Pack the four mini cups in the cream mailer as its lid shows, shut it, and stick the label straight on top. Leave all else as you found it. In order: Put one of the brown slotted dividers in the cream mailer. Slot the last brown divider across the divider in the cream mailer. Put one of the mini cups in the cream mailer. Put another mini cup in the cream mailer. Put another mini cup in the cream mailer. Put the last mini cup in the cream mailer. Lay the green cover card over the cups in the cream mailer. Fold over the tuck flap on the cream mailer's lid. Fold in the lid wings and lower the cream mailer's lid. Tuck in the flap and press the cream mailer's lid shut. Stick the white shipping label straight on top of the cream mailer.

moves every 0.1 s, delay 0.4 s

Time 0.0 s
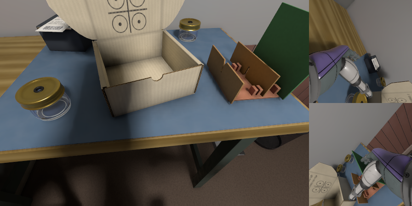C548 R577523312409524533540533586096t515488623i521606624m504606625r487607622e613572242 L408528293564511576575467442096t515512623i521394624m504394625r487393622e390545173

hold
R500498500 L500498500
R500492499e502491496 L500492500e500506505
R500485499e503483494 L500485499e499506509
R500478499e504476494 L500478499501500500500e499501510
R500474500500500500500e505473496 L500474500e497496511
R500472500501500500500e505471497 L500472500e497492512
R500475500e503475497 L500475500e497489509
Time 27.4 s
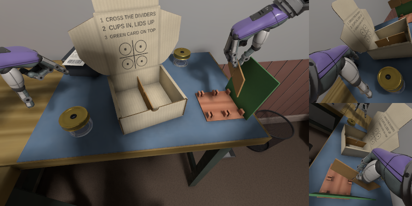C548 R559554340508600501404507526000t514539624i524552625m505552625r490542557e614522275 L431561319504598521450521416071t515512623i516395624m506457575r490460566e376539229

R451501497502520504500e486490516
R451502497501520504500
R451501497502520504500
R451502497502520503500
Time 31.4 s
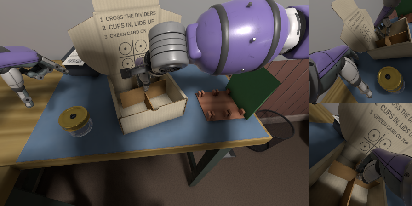C548 R492577337497600508465491593000t514540623i525551625m507553625r490543555e578521303 L431560319504598521450521416071t515512623i516395624m506457575r490460566e376539229

hold
R500504500
hold
Rt503523490i496489495m498487493
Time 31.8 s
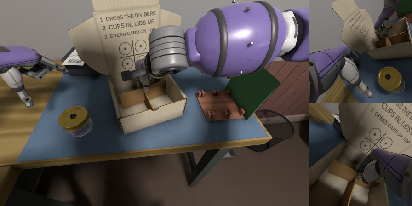C548 R492578337497600509465490593000t514541623i525552625m507554625r490543555e578522304 L431560319504598521450521416071t515512623i516395624m506457575r490460566e376539230

R500502501t501508497i498496498m499495498
R500501501t500499500i500501500m501500500
Rt500499500i500501500m501501500
R500501500t500498500i500501500m500502500
Rt500497500i500502499m500502499
Rt500493500i501506499m500506499r500499502
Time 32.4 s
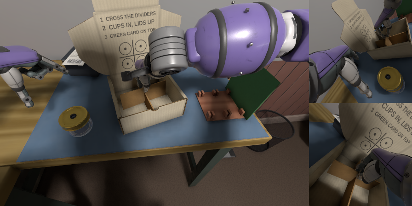C548 R492578337497600509465491593000t514541623i526552625m506555626r490543555e578522304 L431560319504598521450521416071t515512623i516395624m506457575r490460566e376539230

Rt500490501i499508500r500499505
R500499500t500489502i498506501m499504500r500499505
R501495500t500490503i498502501r500499505
R501490500t500492502r500499505
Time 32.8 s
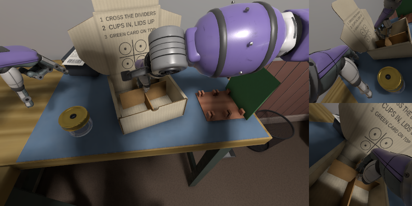C548 R492578337497600509465491593002t515540622i526555624m507557625r490543555e578522304 L431560319504598521450521416071t515512623i516395624m506457575r490460566e376539229

R500487500r500499504
R500487500499500500500t500503500r500499503
R501491499494500498500t500505499e498489499
R501496497487500495500
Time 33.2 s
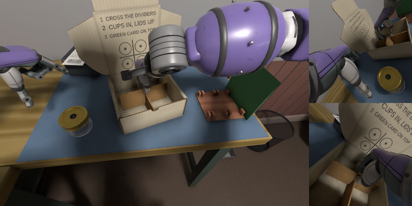C548 R493577337497600509465491593019t515528625i524562625m507562625r490542562e578522303 L431560319504598521450521416071t515512623i516395624m506457575r490460566e376539229

R501498496483500493500
R501500495483499493500t500501500
R500498496490499496500
R500499498
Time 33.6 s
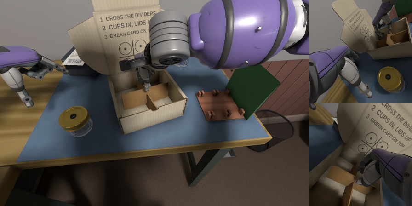C548 R493574337498600506465494593018t515529625i524562625m506562625r490540565e578520303 L431561319504598521450521416071t515512623i516395624m506457575r490460566e376539230

hold
hold
R504501501500497500500
R507502500500494500500
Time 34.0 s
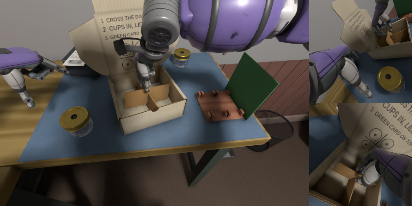C548 R493574334506599485464516592016t515531624i524562625m506562625r490540566e574517305 L431561319504598521450521416071t515512623i516395624m506457575r490460566e376539229

R509502500500493500500
R508502500500493500500
R505503499
R501505498500498500500
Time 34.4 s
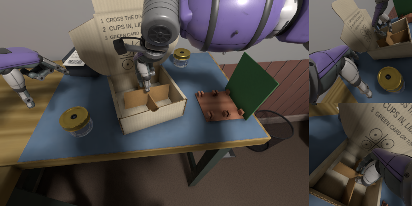C548 R494574334506599485462516591016t515532624i524562625m506562625r490540566e576518304 L431561319504598521450521416071t515512623i516395624m506457575r490460566e376539229

R498504497
R496504496
R495503495
R495504495i500501500
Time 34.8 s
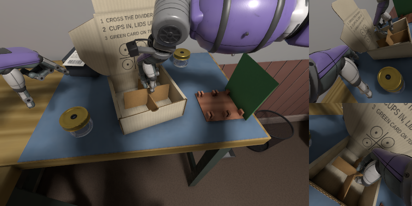C548 R497574334507599486455516588016t515532624i524562625m506562625r490540566e578519303 L431561319504598521450521416071t515512623i516395624m506457575r490460566e376539229

R497505496499502500500
R499507498499504500500
R500509499500505500500e498500501
R499509500500505500500i500501501
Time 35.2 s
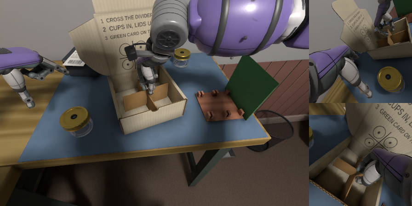C548 R495576333507599486455516588015t515532624i524561625m506562625r490540566e577519304 L431561319504598521450521416071t515512623i516395624m506457575r490460566e376539229

R499509500
R500509500i500503501
Rm500500501
Ri501507502
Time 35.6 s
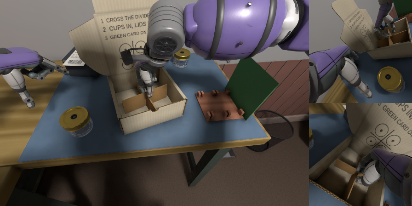C548 R495578332507599485460516590015t515532624i524561625m506562625r490540566e576520304 L431561319504598521450521416071t515512623i516395624m506457575r490460566e376539230

Ri501508503m500502502
Ri502509503m500503502
R501508499i502510503m500504502
R501509499i502511503m500504502
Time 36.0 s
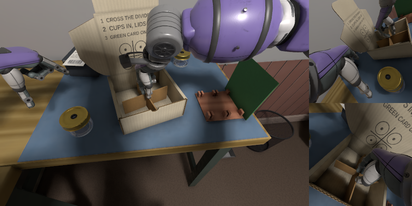C548 R494579332506599486461515591012t515532624i523557624m506560624r490540566e576520305 L431561319504598521450521416071t515512623i516395624m506457575r490460566e376539230

R501510499i502512503
Ri503513503m500505502
Ri503514504m501505503
Ri503515504m501506503
Ri503516504
R501511499i503516503m500506503
R501506499i503517503
R501499499m500506503
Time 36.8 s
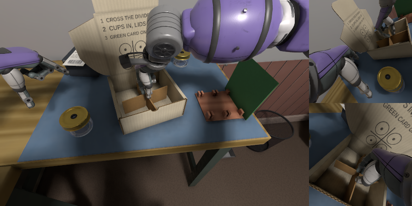C548 R494579332506599486461515591013t515532624i523558624m506560624r490540566e576520305 L431561319504598521450521416071t515512623i516395624m506457575r490460566e376539230

R502492501499499499500i503516503
R502486503501498499500
R504480506504494499500i499493499m500498499
R507480508507489499500i498487498m500496498
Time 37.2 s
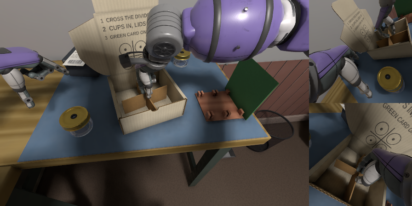C548 R494578332506599485461516591018t515532624i524565626m506564627r490540566e576520304 L431561319504598521450521416071t515512623i516395624m506457575r490460566e376539230

R510479512509486499500i498489498m500496498
R511481513509486499500i499495499e515493492
R511480513509486499500e516492491
R510481512509486499500i500499500e516494491
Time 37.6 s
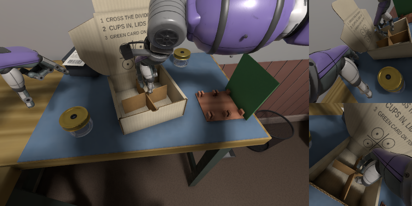C548 R496571334509599491454512588019t515532624i525567626m506564626r490540566e578517303 L431561319504598521450521416071t515512623i516395624m506457575r490460566e376539230

R507486509507490499500
R503494504
R501499501501499500500
hold
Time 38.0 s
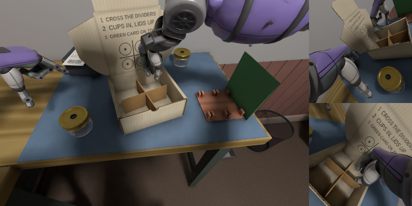C548 R501563340510599506437502578016t515532624i524562625m506562625r490540566e585514299 L431561319504598521450521416071t515512623i516395624m506457575r490460566e376539229

hold
Rt500498501i500503501m500498499
Rt500487503i499516503m499489490
Rt500472502i496531502m499482473
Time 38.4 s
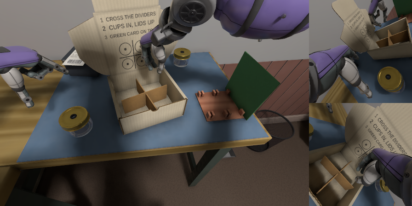C548 R502561341510599510434500575016t515532624i524562626m506562625r490540566e586514298 L431561319504598521450521416071t515512623i516395624m506457575r490460566e376539229

Rt500464498i492535497m500484459
Rt500470496i493526495m501495467
Ri495513496m501499483
Rm500499494
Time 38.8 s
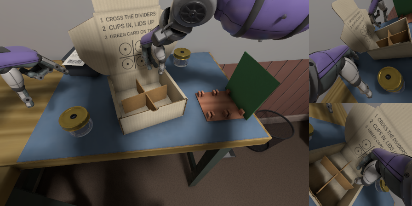C548 R502561341510599510434500575032t515518627i523580629m505549612r490540566e586514298 L431561319504598521450521416071t515512623i516395624m506457575r490460566e376539229

Rm500500495
Rt500501500i500499500 Lt500498501i500501501
R513502507 L507506494498499504500
R531504517500499499500 L517514487496497511500
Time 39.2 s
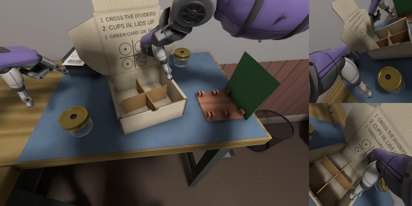C548 R502561341510599510434500575071t515489623i515605624m506543579r490540566e586514299 L431561319504598521450521416071t515512623i516395624m506457575r490460566e376539229

R545506523501499499500 L525520483495497516500
R548507525501499499500e527508483 L526520483495497517500
R547507525502499498500e524507483 L519522486496497513500
R546506525e521507484 L511523490497498508500
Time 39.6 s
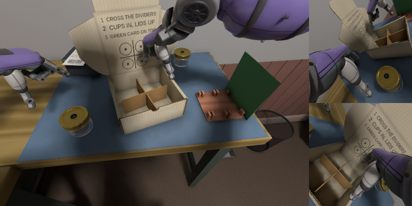C548 R507562344511599510434500575070t515489623i515604624m506543575r490540566e590515297 L434564316498598519450515415068t515511624i516397625m506457575r490460566e377540232

R543505525e516506487 L505517495499499504500
R540506527501500499500
R530506532503499497500
R519506537504498496500
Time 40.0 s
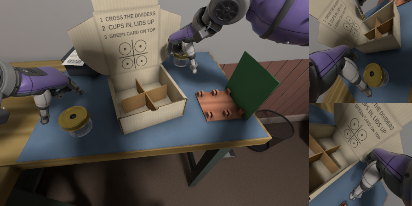C548 R524564353513599512433500574070t515489623i515604624m506543575r490540566e598518291 L441571311480597513452502412068t515510624i516398625m506457575r490460566e380545241

R505505543505498495500
R496504548505498495500
R489504551505497495500
R487504551505497495500e457502527
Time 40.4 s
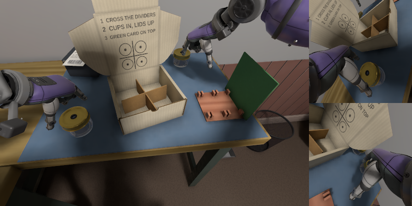C548 R539568367515598515432500573070t515489623i515604624m506543575r490540566e601521290 L442575310477597513452501412068t515510624i516398625m506457575r490460566e380547242

R487505551506497494500e452503526
R487504550506498494500e446506524
R489508541505498496500
R492517526504499497500 L500501500
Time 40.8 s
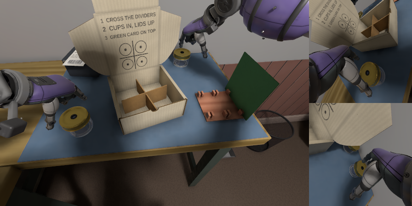C548 R537569387521595521429500570070t515489623i515604624m506543575r490540566e586523300 L442574310477597513452501412068t515510624i516398625m506457575r490460566e381547242

R497514513
R498507505
hold
hold
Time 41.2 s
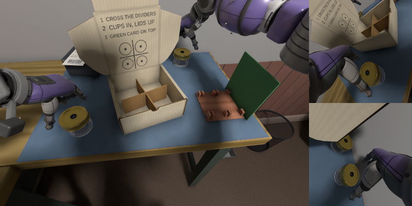C548 R534573403526593527427501568070t515489623i515604624m506543575r490540566e568526307 L442574310477597513452501412068t515510624i516398625m506457575r490460566e381547242

hold
hold
hold
hold
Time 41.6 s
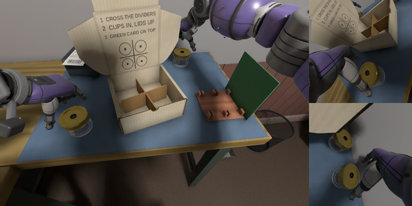C548 R533574405527592528427500568070t515489623i515604624m506543575r490540566e566527308 L442574310477597513452501412068t515510624i516398625m506457575r490460566e381547242

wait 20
R501507499 L500507500
R501515499 L500515500
R502519499 L500519500
R501517499t501507501i500492501 L500517500t500496501i500503501
R501512499t501513501i500486501 L500512500t500490501i500508501
R500505499t500510501i500491501 L500505500t500487500i500511500
